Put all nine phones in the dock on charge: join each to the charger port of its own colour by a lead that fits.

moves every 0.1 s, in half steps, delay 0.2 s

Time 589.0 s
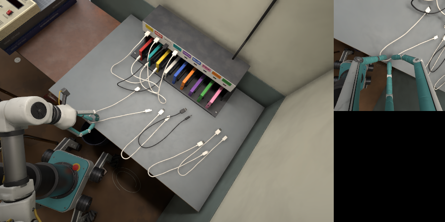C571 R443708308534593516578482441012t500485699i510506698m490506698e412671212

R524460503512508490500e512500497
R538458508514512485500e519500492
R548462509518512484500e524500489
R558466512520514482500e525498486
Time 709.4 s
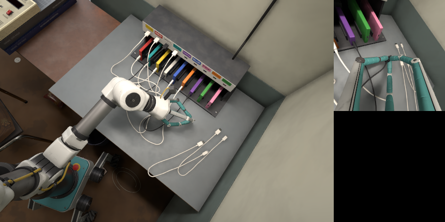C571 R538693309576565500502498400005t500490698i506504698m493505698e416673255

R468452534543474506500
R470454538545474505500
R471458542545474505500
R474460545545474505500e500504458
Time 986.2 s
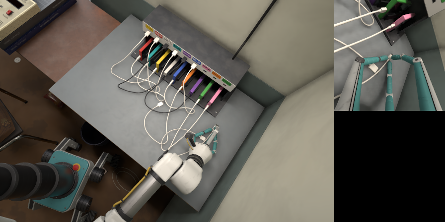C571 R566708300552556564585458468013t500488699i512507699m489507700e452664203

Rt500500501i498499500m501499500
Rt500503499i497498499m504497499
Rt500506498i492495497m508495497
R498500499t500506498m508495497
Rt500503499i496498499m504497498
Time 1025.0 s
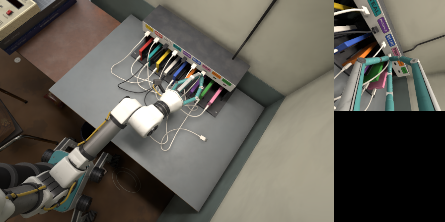C571 R547675345569521569566443451001t500492699i505503698m495504698e423675244

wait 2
R505498511
R508498512
hold
R508496514
hold
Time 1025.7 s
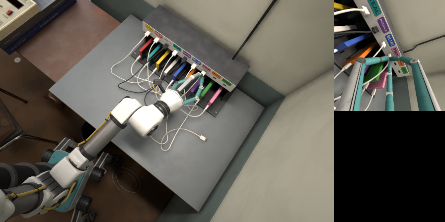C571 R547675345569521569566443451001t500491699i504503698m495504698e423675244

R505496509
R507498510
hold
hold
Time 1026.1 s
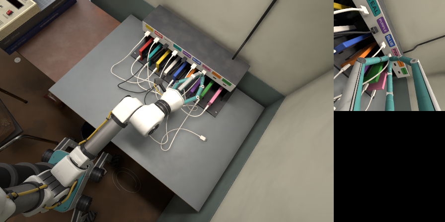C571 R547675346569521569566443451001t500491699i504503698m495504698e424675245

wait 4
R505498509
R502498506e506500500
R499498502e503500497
R496496501e501500496
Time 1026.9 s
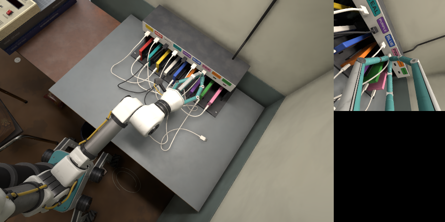C571 R547675346569521569566443451001t500491699i504503698m495504698e424675245

R493496498e499500496
R491496497e496500495
R490496495e496500495
R490496493e496500493
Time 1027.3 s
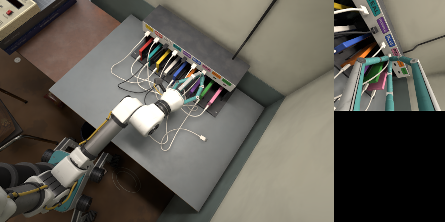C571 R547675346569521569566443451001t500491699i504503698m495504698e424675244

Re498500494
hold
hold
hold
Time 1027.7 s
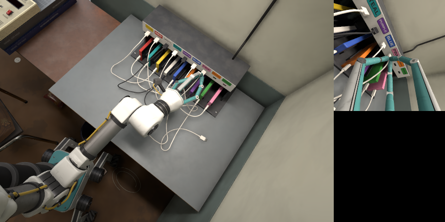C571 R547675346569521569566443451000t500492698i504502698m498505698e423675244

hold
R495498497t500513495i485491493m513489493
R498498499t500504498i495497497m502495497
Rt500493500i507505500m490502500
Rt500490501i511508501m486504502
R496498495501500502500t500490501i513508502m485505502
R493496492t500495501i507504501m493503501
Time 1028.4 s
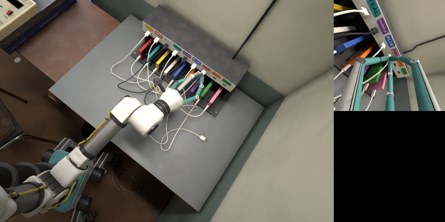C571 R547675346569521569566443451001t500490698i505502698m496505697e423675244

R491492482t500499500i502501500m499501500
R488486472
R482480461
R481476458
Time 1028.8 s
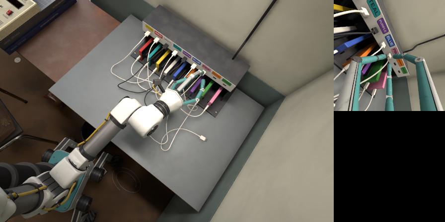C571 R546675344569521569566443451025t500481699i516510699m483509699e422675242

R484482465
R490486480
hold
hold
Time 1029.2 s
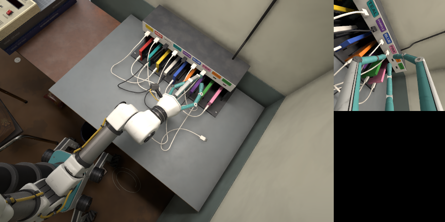C571 R544672338569521569566443451024t500481699i516510699m484509699e420675237

hold
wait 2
R487494485498500501500t500504500i497498500m504498500
R477490471495500504500
R466486456494502508500t500504500i497498500m503498500
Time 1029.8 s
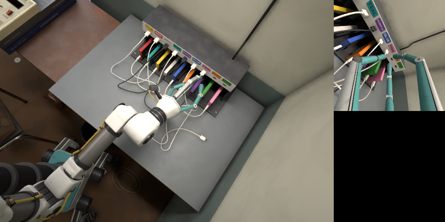C571 R544671338569521569566443451024t500482699i516510699m484509699e420675236

R458484448495502510500t500504498i495497498m505497498e481494451
R452482443493500510500t500515494i481489492m519489492e478492446
R447484439491500511500t500502499i497498499m503498499e474490441
R440486436491500513500t500508498i489494496m511494496e469490443
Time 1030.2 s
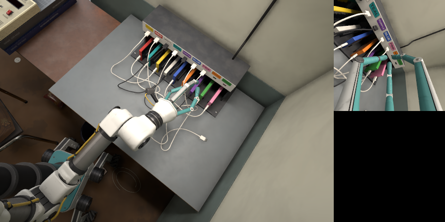C571 R538670331569526568568445452010t500488698i510506698m491506698e416674230

R433490436489500514500t500494503i506504503m493504503
R428496438489500514500t500494503i506504503
R422504442489500514500
R418514447488500516500e447478449
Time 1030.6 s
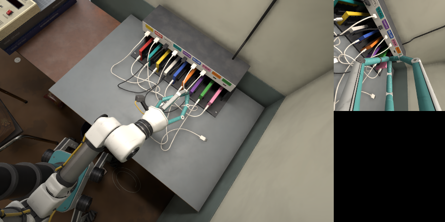C571 R530669323567533567572447455000t500492697i506503697m495503697e412673224

R416522456489500518500e461474437
R416532462487500519500e478472425
R416540470487500519500e481472428
R420546478486502517500e490474432
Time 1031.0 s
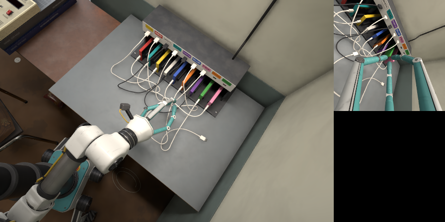C571 R516672313563544564577451458013t500487700i511507699m489506699e402669213

R425552485488502516500e487478448
R433556491488500516500e482482466
R441560497490500515500e488486472
R450562500489500514500e500488473
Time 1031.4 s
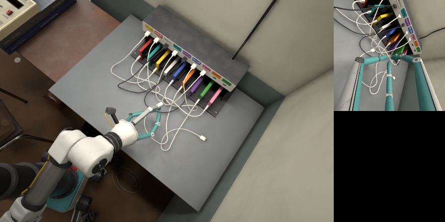C571 R503681310559554560581456461013t500487700i511507699m489506699e398665204

R457562504491500511500e503492480
R466558504492500509500
R473552506494500508500
R483534505
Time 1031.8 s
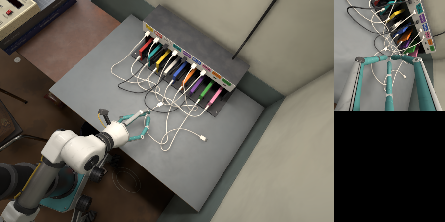C571 R495691310555561557584460463013t500487700i511507699m489506699e397663201

R490518503
hold
hold
hold
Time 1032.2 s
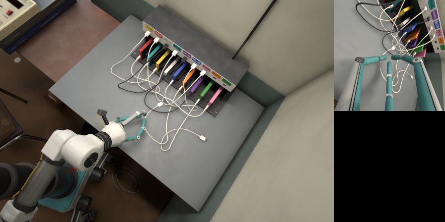C571 R493697310553564556585461464013t500487700i511507699m489506699e396663202

hold
hold
hold
R499500502
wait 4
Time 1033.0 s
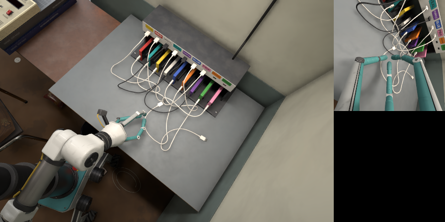C571 R493697310553564556585461464013t500487700i511507699m489506699e396663202

R505512511499492502500
R513524523497484503500
R522536531495474504500
R526538532495470504500
R522536527497476503500
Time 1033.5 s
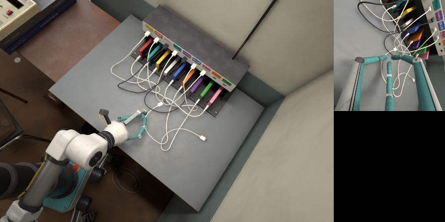C571 R494700313548565558588462470013t500487700i511507699m489506699e404665200

R517532522
R509526516
R503518512
R502512506
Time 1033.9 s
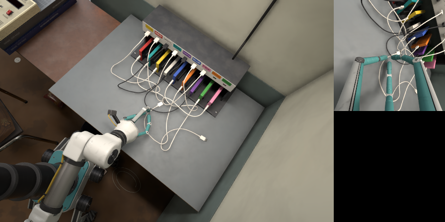C571 R497706317541567562591463480013t500487700i511507699m489506699e415666198

hold
hold
hold
hold
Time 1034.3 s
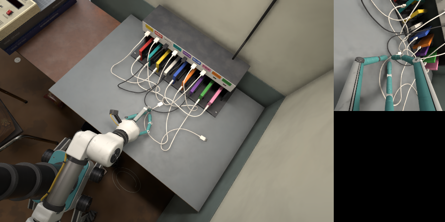C571 R498708318541567562591463480013t500487700i511507699m489506699e415666199

R496502501t500503499i497499499m503499499
R496504501t500506498i494496498m506497498
R496506501t500501500i499499500m501500500
Rt500503499i496497499m504498499
Rt500498501i502501501m498501501
Rt500501500i497499500m503498500
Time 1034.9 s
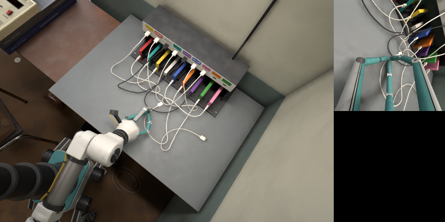C571 R497709318541567562591463480005t500491698i507504698m493504698e415666199

R498500499t500503500i496498499m504497499
Rt500504499i494497498m506497498
Rt500504499i495497498m505497498
Ri495497498
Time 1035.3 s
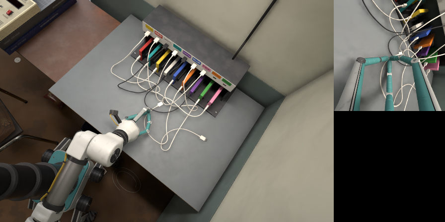C571 R497709318541567562591463480000t500493698i505503698m495503698e415666199

hold
R498500501t500499502i501501502m499501502
Rt500501502i499499502m501499502
Rt500502501i498499501m502499501
Rt500505500i495497500m505497500
Rt500506500i494496499m506496499
Ri494496499
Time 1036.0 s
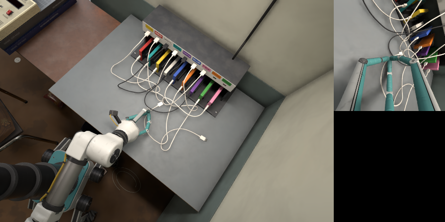C571 R497709318541567562591463480000t500494700i506504700m494504700e415666199

Rt500504498i494496497m505496497
R500502500t500509496i488492495m512492495
Ri487492494
Rm512492495
hold
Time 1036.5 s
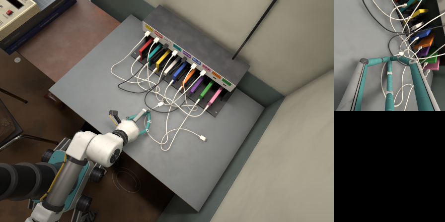C571 R497709318541567562591463480000t500496700i505503701m496504701e415666199

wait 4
R497500497
R494498495
R489498491
R485498486
R480498481499504498500
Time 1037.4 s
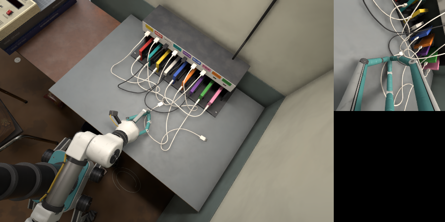C571 R497709317541567562591463480000t500496700i505503701m496504701e414666198

R479496479e473490485
R483496484500504500500e478492490
Re491494492
R495498497t500507498i491494496m509494496
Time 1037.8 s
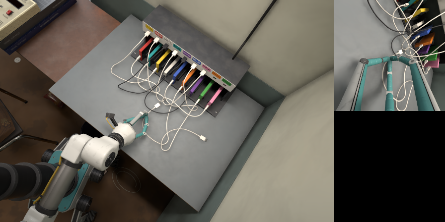C571 R494709314542567561590463478000t500496700i505503701m496504701e410664197

hold
hold
hold
R493498496500502500500
R488498489
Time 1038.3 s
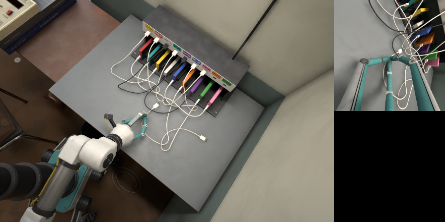C571 R494709314542567561590463478000t500496700i505503701m495504701e409664197

R480498483500504500500
R477498478500504500500
R473498472500506500500
R470500469499506498500
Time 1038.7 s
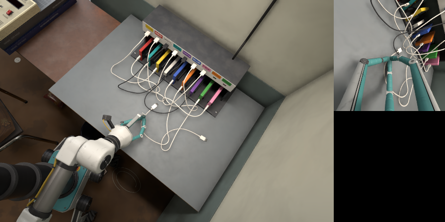C571 R492709312543567561590463477000t500496700i505503701m495504701e407663196

R468498468499506498500
R468498468500506500500e453476483
R471498471500506500500e456478486
R474500474500506500500e459478489
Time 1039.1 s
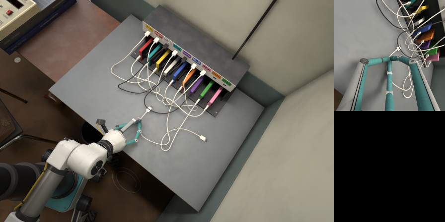C571 R487709306546567559589463474000t500496700i505503701m495504701e396659194

R477500480e468482491
R483500484e478484490
R489500491500502500500e490490493
Re496496495
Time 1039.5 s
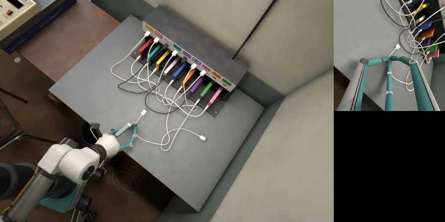C571 R483709303547567558588463471000t500496700i505503701m496504701e390656192

hold
hold
hold
Rt500506498i492495497m507495497
R498498501t500500499i498498498m502498498
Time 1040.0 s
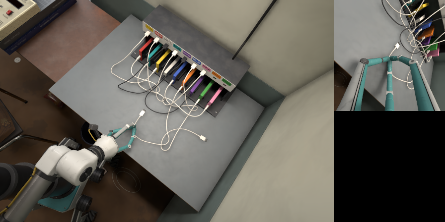C571 R483709302547567558588463471000t500496700i505503701m495504701e390655192

R498496501t500493499i504502498m495502498
R499494502t500491499i506503498m493503499
R499488504502498499500t500492500m493503500
R502484506503498497500t500494500m497502500
R506482515507496494500t500498500m499500500
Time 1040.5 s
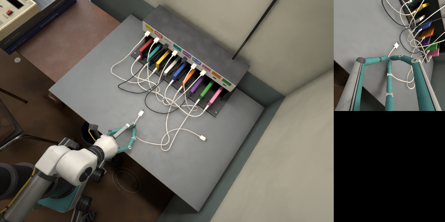C571 R483708302547567558588463471012t500487699i510506699m489506699e390655192

R512480528510492491500t500501500
R518484539514490490500
R522490548514488490500
R524498547512490492500
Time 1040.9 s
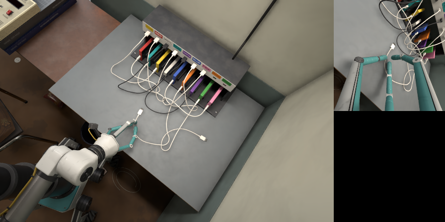C571 R484706305548563561588461472014t500486699i511507699m488507699e391655191

R521504544510492493500
R515510531
R511510522
hold
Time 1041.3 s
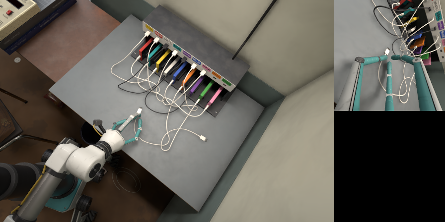C571 R488705313547556568587459474014t500487699i511507699m488507699e398659193

hold
hold
hold
R498496507500488500500
